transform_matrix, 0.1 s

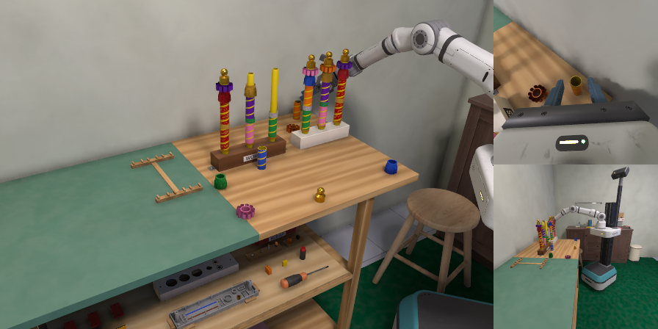R 744 -489 886, 79 6 -62, 7 -100 0, 47. Base. Camera 498 1214 1547, 24 -83 -50, -96 -28 1
matrix: 0.614 0.068 0.786 0.744 0.039 -0.998 0.056 -0.489 0.788 -0.003 -0.615 0.886; gripper: 0.047
base: 0.000 0.000 0.000

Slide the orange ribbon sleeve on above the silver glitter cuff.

matrix: 0.614 0.068 0.786 0.750 0.039 -0.998 0.055 -0.488 0.788 -0.003 -0.616 0.876
